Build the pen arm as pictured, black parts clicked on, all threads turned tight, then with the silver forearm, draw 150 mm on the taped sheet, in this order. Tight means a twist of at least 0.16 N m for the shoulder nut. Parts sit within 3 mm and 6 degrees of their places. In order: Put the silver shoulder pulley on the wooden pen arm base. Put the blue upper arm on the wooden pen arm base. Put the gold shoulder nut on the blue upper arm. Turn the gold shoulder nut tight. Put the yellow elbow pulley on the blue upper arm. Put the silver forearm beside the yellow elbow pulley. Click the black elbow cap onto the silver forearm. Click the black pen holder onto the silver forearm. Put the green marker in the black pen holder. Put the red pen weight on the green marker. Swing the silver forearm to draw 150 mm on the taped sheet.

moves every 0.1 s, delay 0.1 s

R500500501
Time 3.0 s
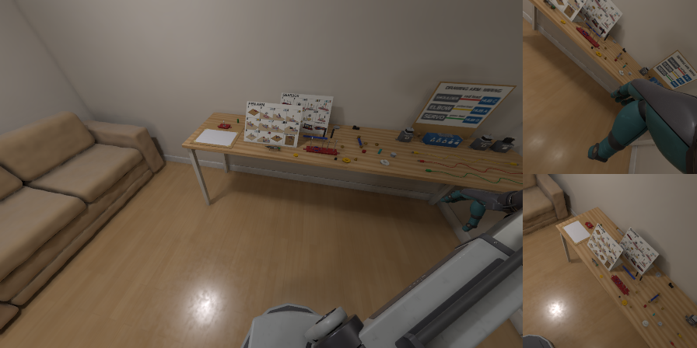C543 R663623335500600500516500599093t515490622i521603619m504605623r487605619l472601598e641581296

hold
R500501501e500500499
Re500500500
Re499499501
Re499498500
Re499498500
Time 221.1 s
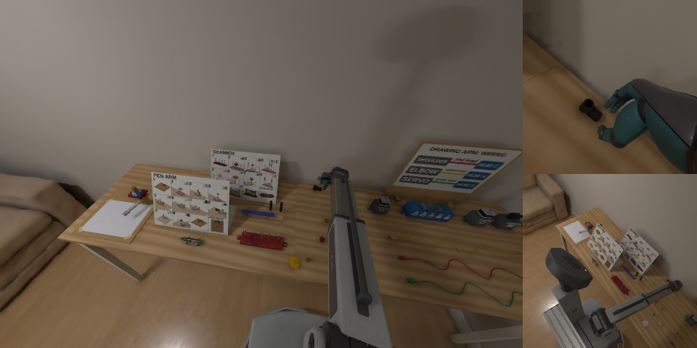C543 R597703437499600499509501600033t515523622i524572623m507572623r492531578l482532570e591648386

R500501500
hold
hold
hold
hold
R497503504500503500500
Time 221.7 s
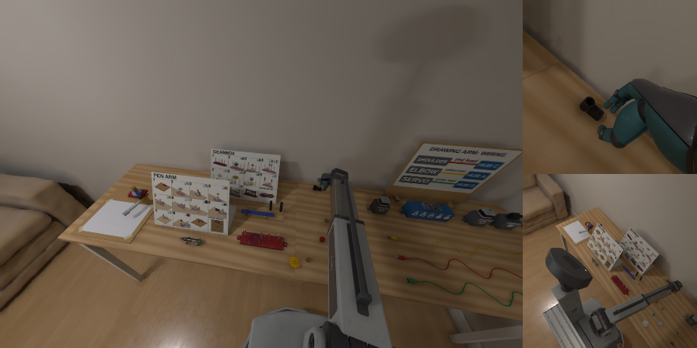C543 R597704437500600500509500600033t515523622i524572623m507572623r492531578l482532570e591648386

R493507509500505500500
R492513510500506500500
R493516509500506500500
R495516506
R498513502
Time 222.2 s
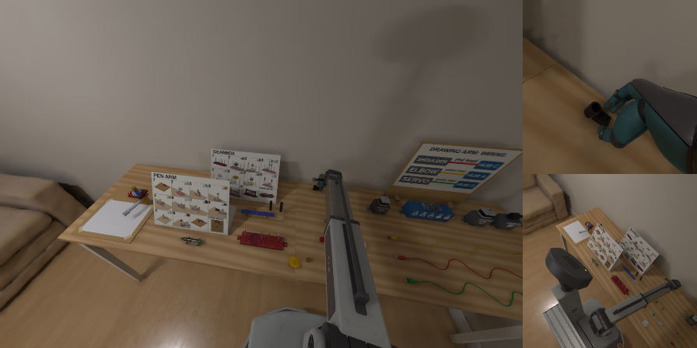C543 R593710441500600500518500598033t515523622i524572623m507572623r492531578l482532570e586653390

R501508500
hold
R501500500
hold
Rt500502500i500497500m500499500
Rt500506500i500494500m500495500
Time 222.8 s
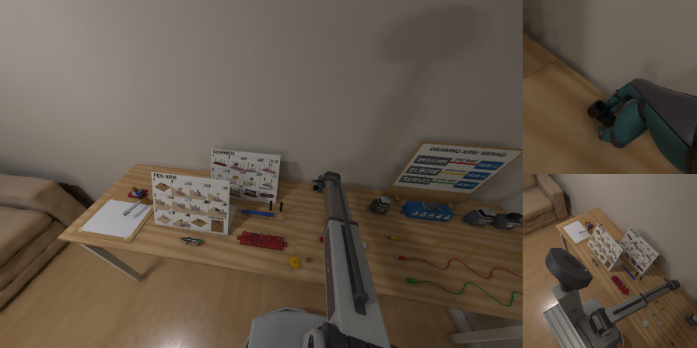C543 R593712441500600500518500598033t515523622i524571623m507572623r492531578l482532570e586655390

Ri500494500
Ri500494500m500495500
Rt500504500i500494499m500495500
Rt500504500i500494499m500495500
Rt500504500i500495499m500495500
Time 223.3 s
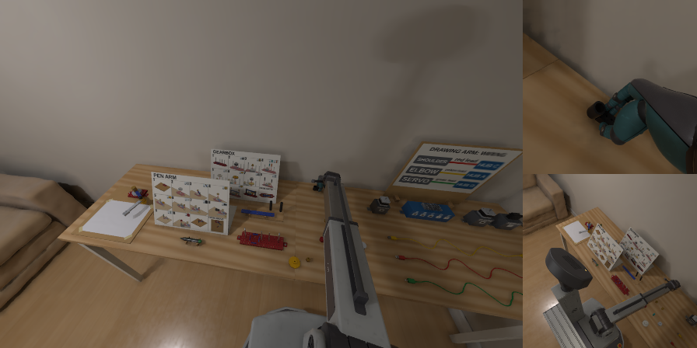C543 R593712441500600500518500598018t515530622i524562623m507564623r492531578l482532570e586655390

Rt500499500i500502500m500495500
Rt501505498i499500500m499498499r500500499
Rt502513496i499497499m499496498r500499496l501500498
Rt502520493i498492498m499493496l502499496
Rm500492496r500499496
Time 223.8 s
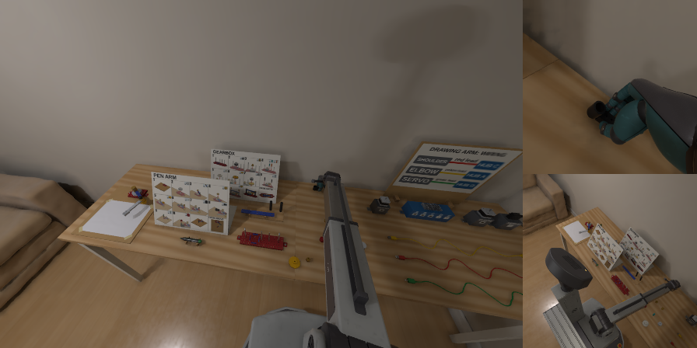C543 R593712441500600500518500598016t515532622i524563623m506562623r492531576l482532568e586655390

Ri499491498m500491496r500499496l502499496
Rt501516494r500499496l501499496
Rr500499496l501499496
Rr500499496l501499496
Rr500499496l501500497
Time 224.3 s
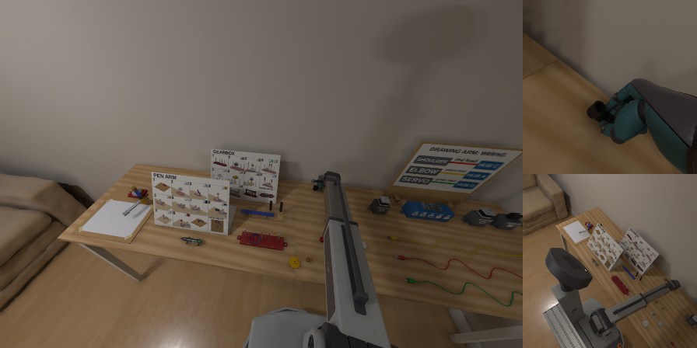C543 R593712441500600500518500598015t515532621i524562623m507562623r492529570l484530561e586655390

R500499500r500499496l501500497
R500492500r500499496
R500484500r500499496l500501498
R496478498500497500500
R490474494500494500500
R479468488500490500500r500500497
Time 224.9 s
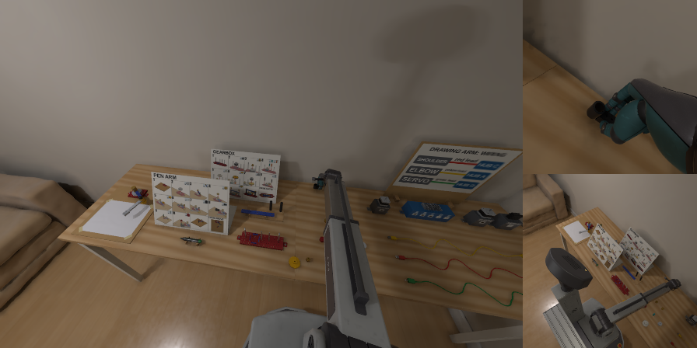C543 R592705441500600500516500599015t515532621i524562623m507562623r492528566l483531557e585648389

R470463482499487501500
R462460478499484501500
R458461476500483501500
R457462475500483501500
R457462474499484501500
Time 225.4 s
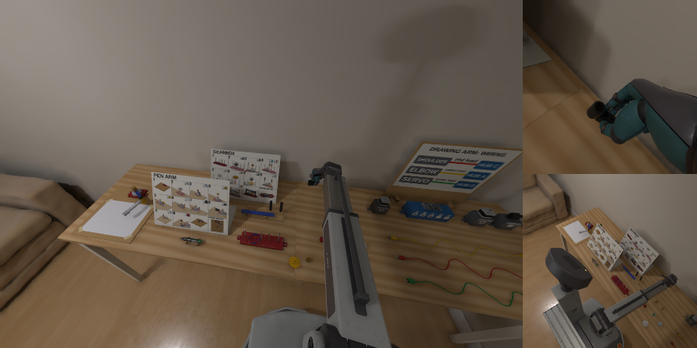C543 R574686430500600500490500600015t515532621i524562623m507562623r493528565l483531557e575631378

R456462473499484501500
R456463473499484501500
R456463472500483501500
R456463471500483500500
R456464471499484500500
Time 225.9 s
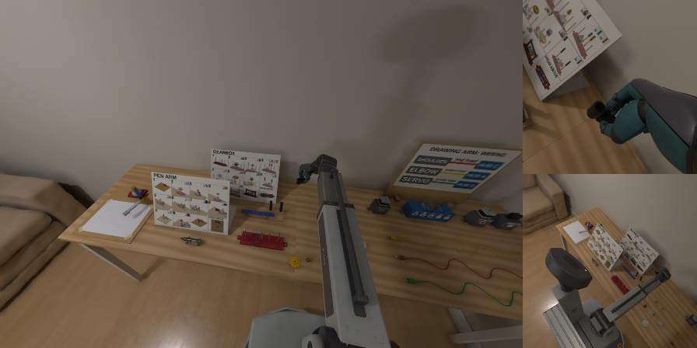C543 R552666416500600500462500593015t515532621i524562623m507562623r493528565l483531557e561614366

R458465472499485501500
R461466474500486501500
R466469477500487501500
R475477483500490501500
R483485489499493501500
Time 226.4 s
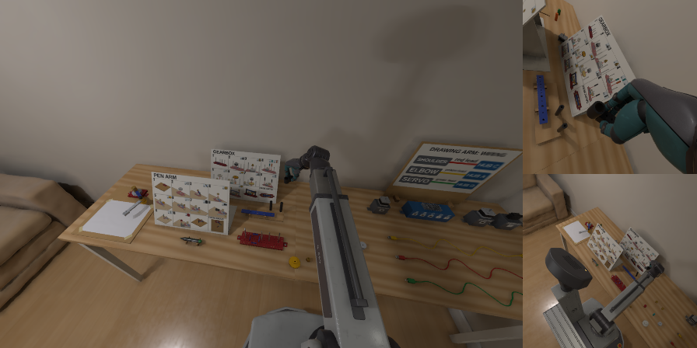C543 R532649402500600500441500581015t515532621i524562623m507562623r493528565l483531557e550601357

R492492495
hold
hold
hold
hold
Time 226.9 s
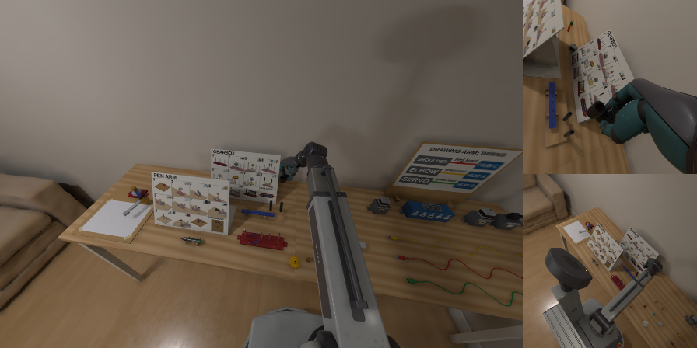C543 R529646400500600500438500578015t515532621i524562623m507562623r493528565l483531557e549599357

hold
B499502500
B497507500
B495512500
B493517500
B491522500
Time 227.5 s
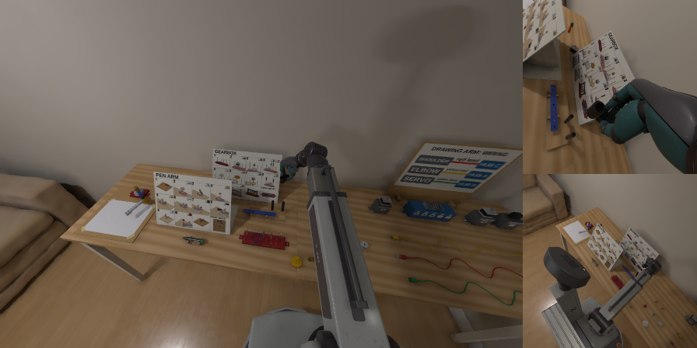C543 R527649403500600499438500578015t515532621i524562623m507562623r493528565l483531557e547602359

B489527500
B487532500
B485536501
B483540501
B481543500
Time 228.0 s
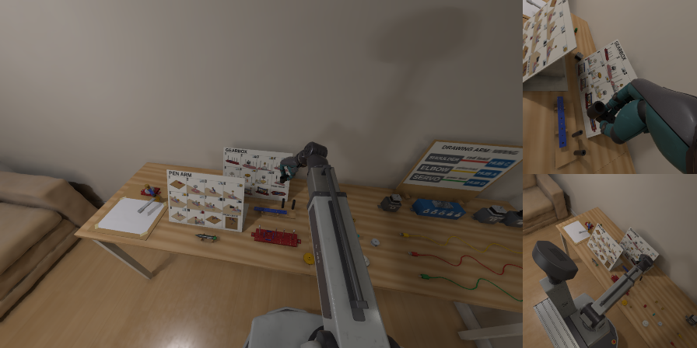C543 R525648403500600499437500578015t515532621i524562623m507562623r493528565l483531557e546602359

Rt500516495i498491498r499501498 B480547500
R500500500 B479549501
B479552501
B478554500
Rt503517494i499493498 B477555500
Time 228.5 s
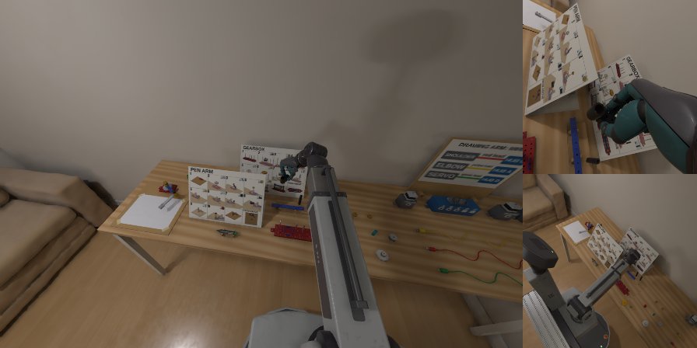C543 R524647404500600500438500578015t513531622i523560622m507562622r492528564l483531557e544601360

B476556500
B476557501
B476557501
B477556500
B477555500
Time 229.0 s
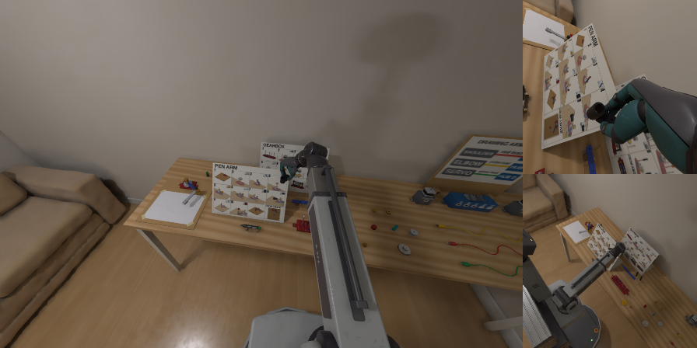C543 R521648401500600500439500579015t513532622i523561622m507562622r492529564l483531557e541602357

B478553501
B478551501
B479549500
B481547500
B482543500
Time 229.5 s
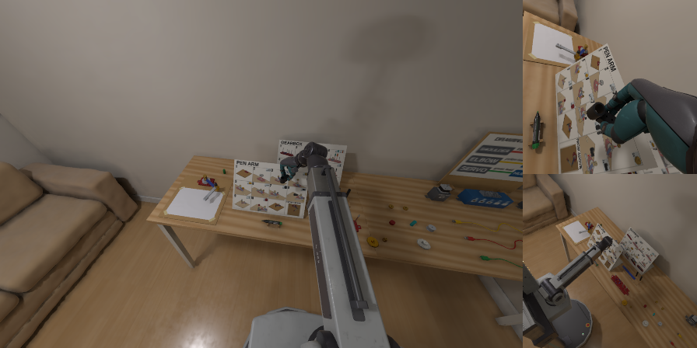C544 R524649399500600500438500579015t513532622i523561622m507562622r492529564l483531557e544603356

B484539500
B485535500
Rt504517494 B487531501
B489527501
B491522500
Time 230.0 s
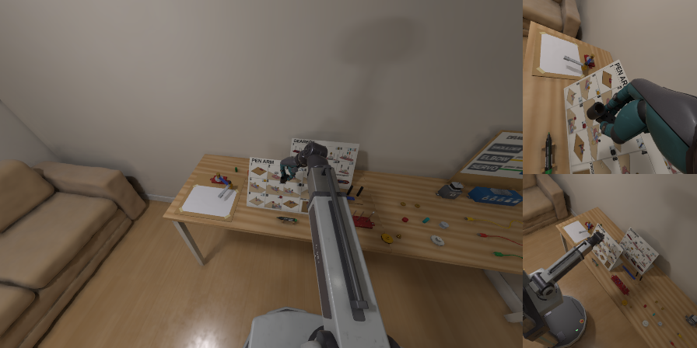C543 R524647402500600500437500578015t515532622i523561623m507562622r492529564l483531557e544600358

B493517500
B495511500
B497506500
hold
hold
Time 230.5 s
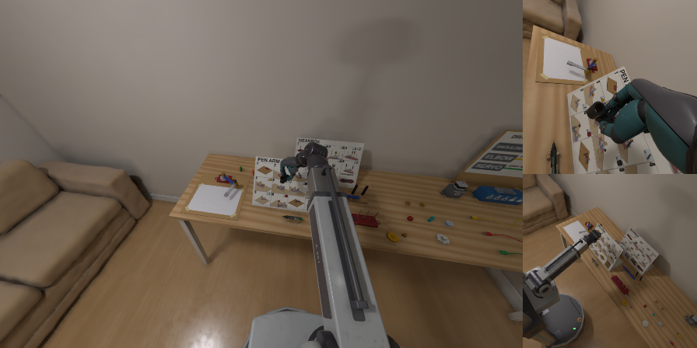C543 R532642402500600500438500578015t515532622i523562623m507562622r492529564l483531557e553595358

hold
R491505503500499500500
R480510506
R466517510500498500500
R455521513500496500500
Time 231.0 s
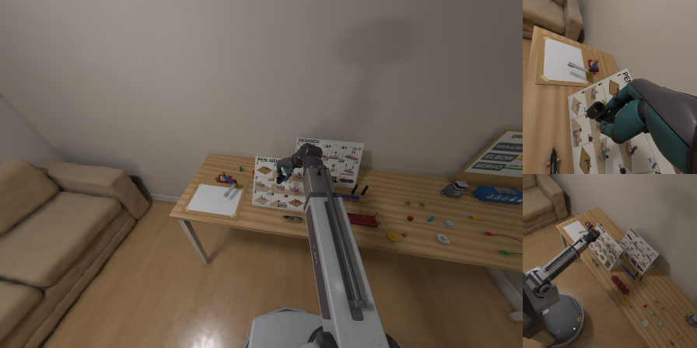C543 R524646404500600499437500577015t515532622i523562623m507562622r492529564l483531557e546599361

R446524515500495500500
R442526517500495501500
R440526517501495501500
R440526516501494501500
R440526516501493501500t501517494m499492497
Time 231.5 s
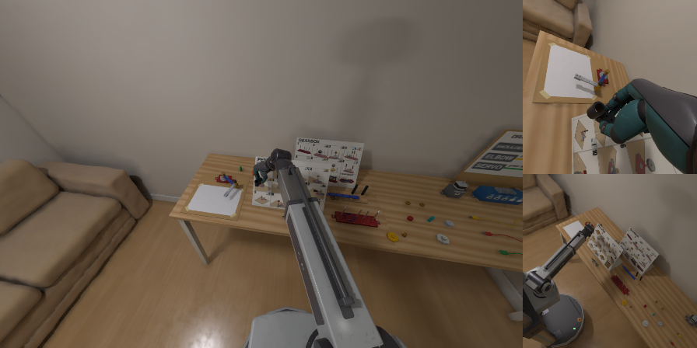C543 R494659412500600499429501571015t515532622i523562623m507562622r492529564l483531557e522609371

R440526517500493501500
R440527517500493501500
R441527516501493501500
R441528516501492501500
R442528516501492501500
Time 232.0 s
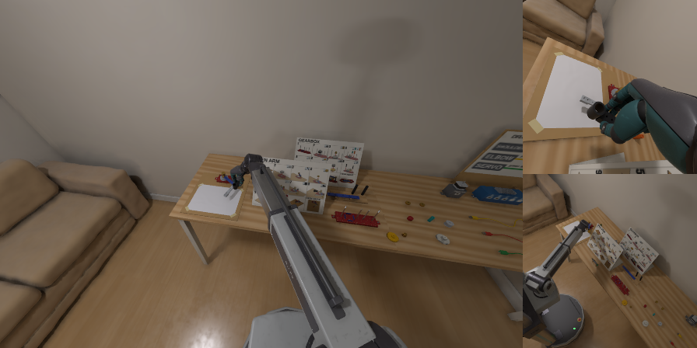C543 R463673420500600500421501561015t514532622i523562623m506562623r492529564l483531557e497621383

R446528515500492501500
R453527513500492501500
R468524509501494501500
R483519505501497501500
R494511502
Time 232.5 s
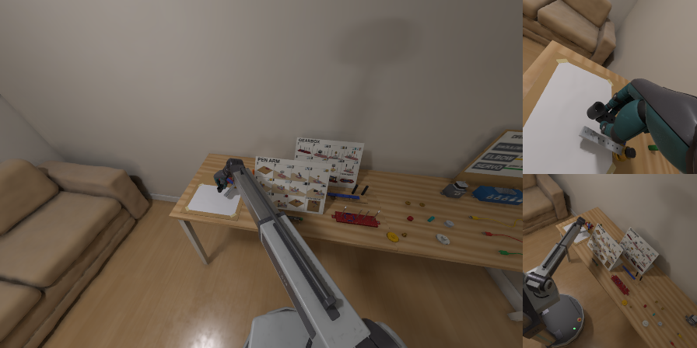C544 R439695424500600500414500551015t514532622i523562623m506562623r492529564l483531557e476641391

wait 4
R501500500
hold
hold
hold
R506500496500499500500
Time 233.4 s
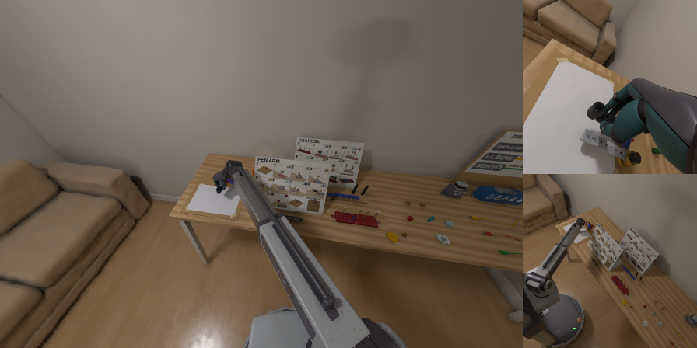C543 R442688425500600500414500551015t514532622i523562623m506562623r492529564l483531557e479634392

R511502492500498500500
R515503488501498500500
R515503488501498501500
R511504491
R507505495
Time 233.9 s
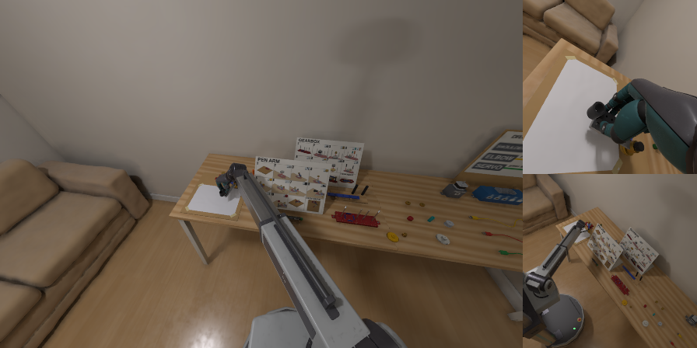C543 R447689420499600501413498549015t514532622i523562623m506562623r492529564l483531557e485636387

hold
hold
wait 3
R501501501
R501503501
R501504500
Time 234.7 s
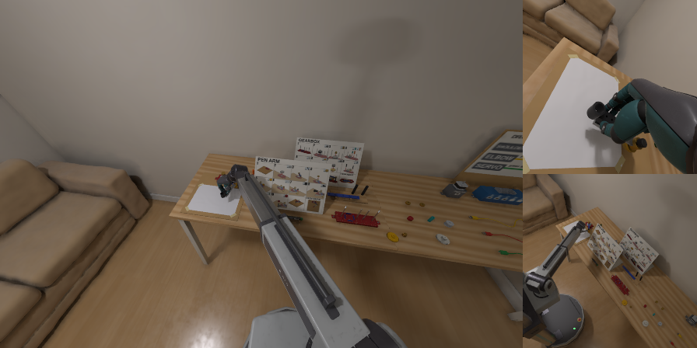C543 R448691420499600501413499549015t514532622i523562623m506562623r492529564l483531557e485637387

R501504500
R501504501
R501503501
R501502500
hold
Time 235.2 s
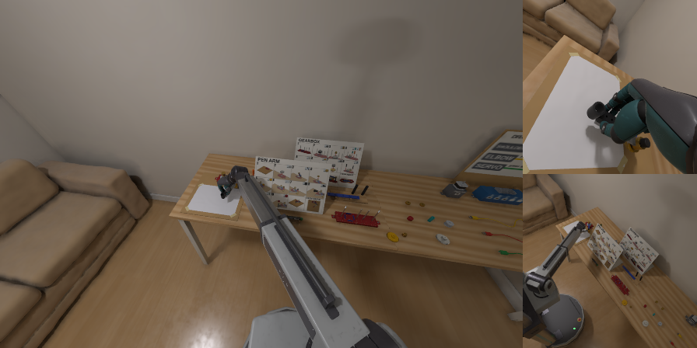C543 R448693420499600501413499549015t514532622i523562623m506562623r492529564l483531557e485639387

hold
hold
R501500501t503525489i498487496m500488495
R501501501t504529487i498485496m499486494
R501502501t504530486i498484495m499485494
R501502500
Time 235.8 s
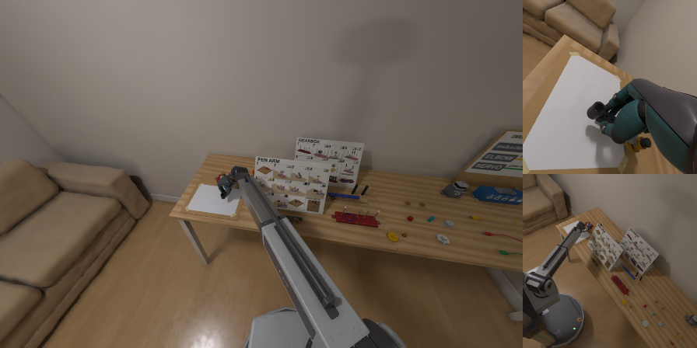C543 R448693420499600501413499549014t514532622i524561623m506562623r492529564l483531557e485639387

R501503500m500485493
R501504501
R501505501
R501506501
R501508500
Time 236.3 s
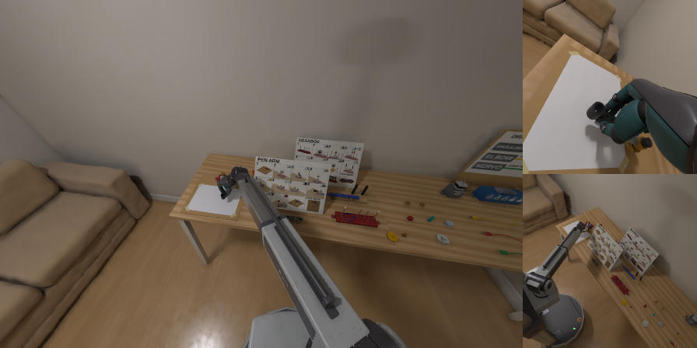C543 R448694420499600501413498549014t514532622i524560622m507561623r492529564l483531557e485640388

R501509501
R501510501
R501511501
hold
R501500501500500500500t505531485m498485493
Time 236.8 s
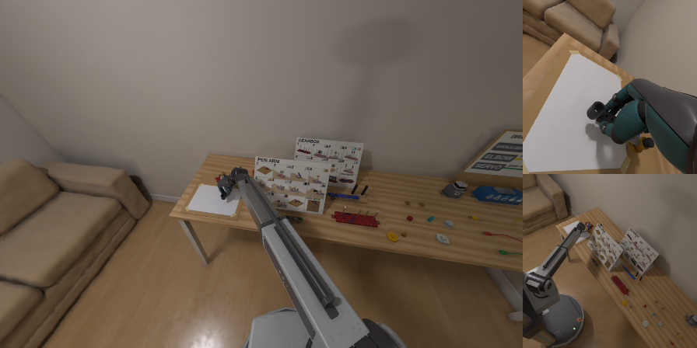C543 R447695421499600501413498549014t514532622i524560622m507561622r492529564l483531557e485641388

hold
hold
hold
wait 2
R502502500t503525489i497488496m500487494
R502501500499499499500t501510497i499495499m500495498r500500499l501500500
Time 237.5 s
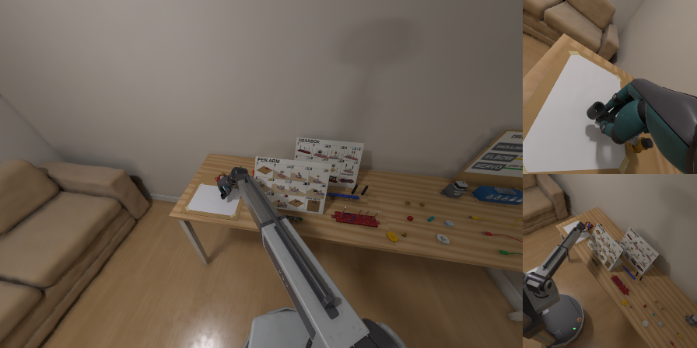C543 R448694420499600502413498549014t514532622i524561622m506561622r492529564l483531557e485640387

R501501500t500499500i501500500m499500500r500500501l499500500
R501501500500500500500i501500500m499500500r499500500l500500501
R501501500t500499500i500501500m500501500r500500499l500500501
R501500500r500500499l501500500
Rt501498499i500505500m500503499
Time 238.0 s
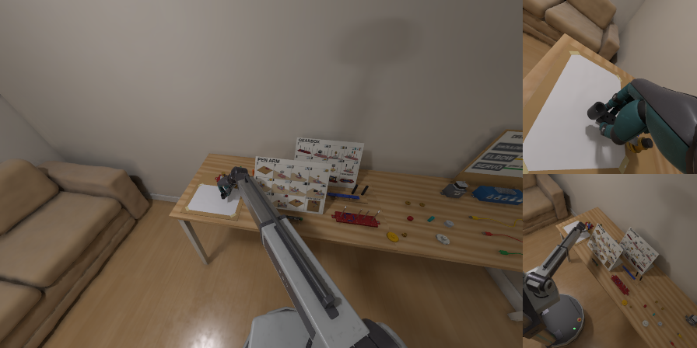C543 R448694420499600501413499549019t514529622i524563623m506563623r492528565l483531557e485640387

Rt501494500i500507500m500507500r500500503l500500503
R501498500t501494500i500508500r500501506l500500505
R501496501t501497500i499504499l500501510
R501493501i499501500m501501500r499502509l500500505
R501491500t500501500l500500506
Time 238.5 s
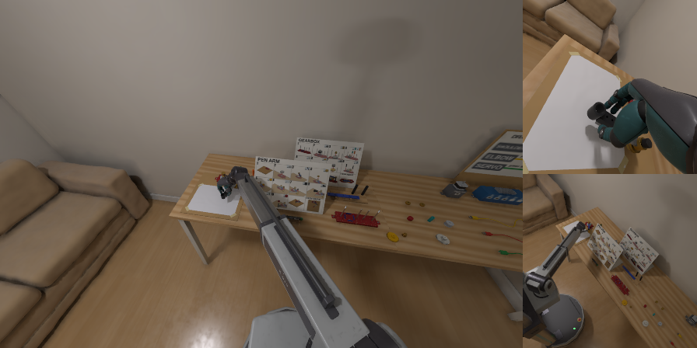C543 R448693420499600501413499549031t515524622i524570623m506570623r492530572l482531564e485638387

R501490500r499502504l500500505
R501491500r500501503l500501506
R501494501l500501502
Rl500501502
hold
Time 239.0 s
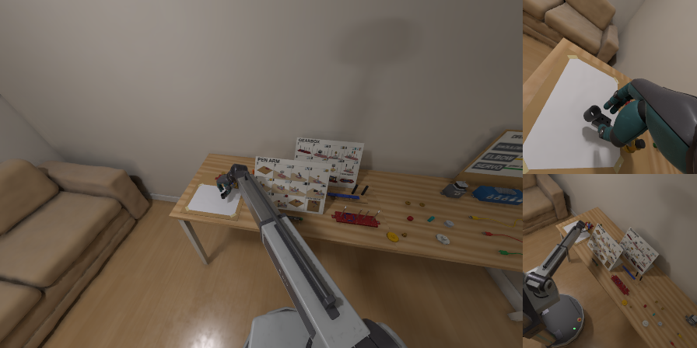C543 R448689420499600501413499549030t515525622i523570623m506570623r491531578l482532570e485635387

hold
R501494500
R501487500
R501480500
R501477500
R501479500
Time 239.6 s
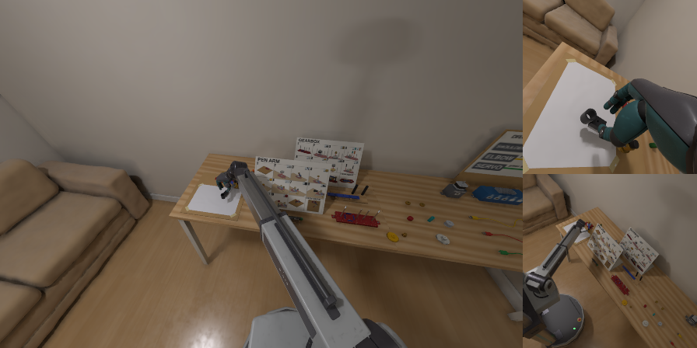C543 R448682420499600501413499549030t515525622i523570623m506570623r491531578l482532570e485629387

R501485500
R501491501
hold
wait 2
Rt500499500i500502500
Rt500492502i499511500m499492497
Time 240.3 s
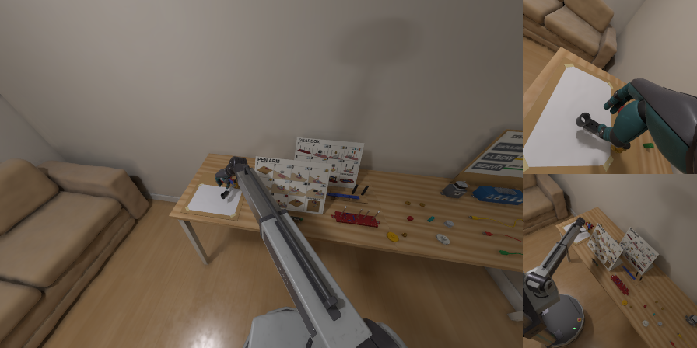C543 R448678420499600501413499549030t515525622i523570623m506570623r491531578l482532570e485626387

Rt500480502i497522499m498481488
Rt500474501i494528496m499472475
Rt500475499i493523495m501476470
Rt500482498m501488482
Rm501494491
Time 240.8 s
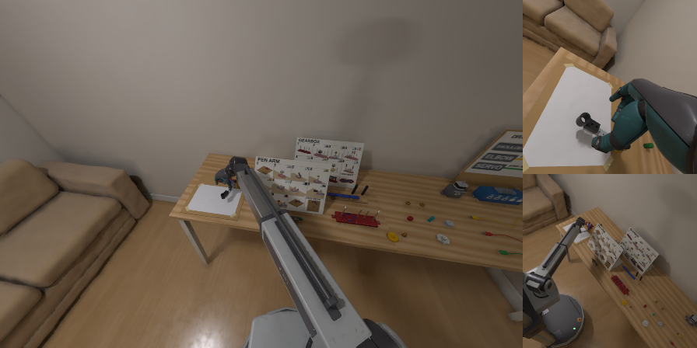C543 R448678420499600501413499549058t515497623i517600619m506540596r491531578l482532570e485626387

Rm500497494
Ri500501500
R507500498499501501500t500503500i500498501m500499496
R517500494498503501500t500507500i500494502
R531499489496505503500t500510500i499491503
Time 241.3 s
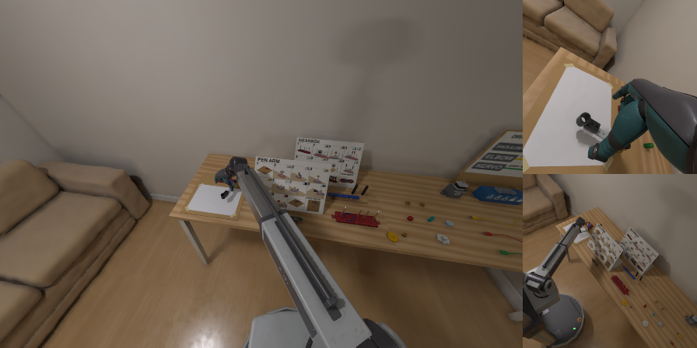C543 R449678419499600501413498550062t515492622i516602619m506536587r491531578l482532570e488626386

R544498483494508505500t500511500i500490503
R555497479493511506500t500511500i500491502
R562496476492513506500t500511500i500491502
R564496475491515507500t500510500i500490501
R565496474491516508500t500507500i500489501
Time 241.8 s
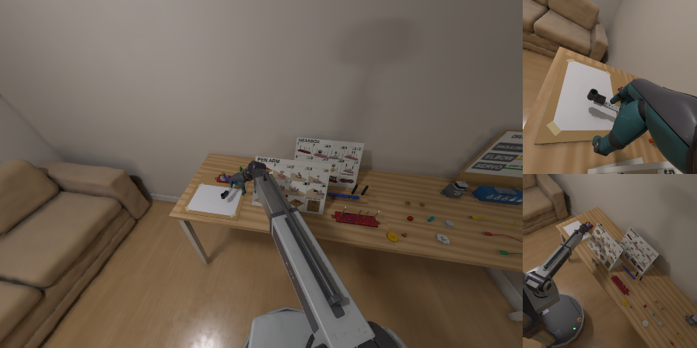C543 R475677409488599491424497565039t515508622i515588622m506536587r491531578l482532570e515626373

R565497475491518509500t500506500i500489501
R566501476491519510500t500504500i500489500
R567507478492519511500t500505500i499491500
R567513481492520511500t500506500
R567517483492522512500t500507500
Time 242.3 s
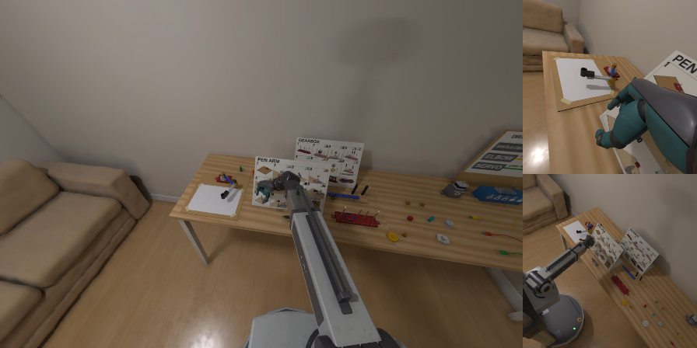C543 R507677396466593484450496586022t515517622i515572623m506536587r491531578l482532570e546631356

R568520484493523513500t500499499i500495499
R568522484495525514500t501513496i502483497m500499497r500499497l501500499
R567524485496526514500t500501500i500501500m501500500r500500499l500501501
R562525485496525514500t500503501m500500501
R555527487497524513500t500505500i501500500m500500499r500500499l500500501
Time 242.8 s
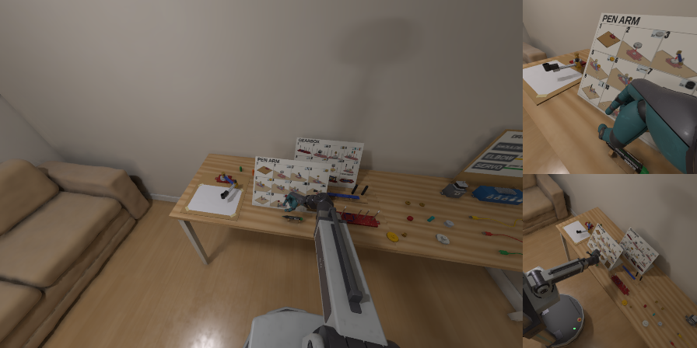C543 R540688388439579497492498600009t515526621i516564622m507536586r491531578l482532569e573645338

R540527491499519510500t500500501i500504500m500500501r499500500l500500501
R522525496500512506500t500499500r499500500
R509519499m500500501r500500501
Rr501500500
R501503501
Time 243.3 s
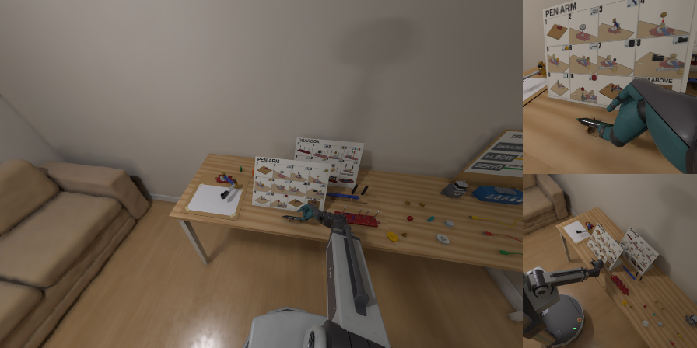C543 R554699385430570511515500599013t515525622i515570623m506536587r491531579l482532570e580656330

Rr500500499
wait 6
R500500501
hold
hold
hold
R497508500500501500500
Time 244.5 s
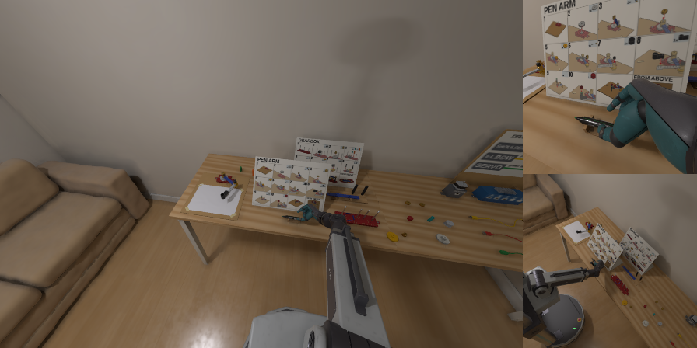C543 R554699385430571511515500599014t515525622i515570623m506536587r491531578l482532570e580656331

R494516499500502500500
R494520499
R498518500
R500511501
hold
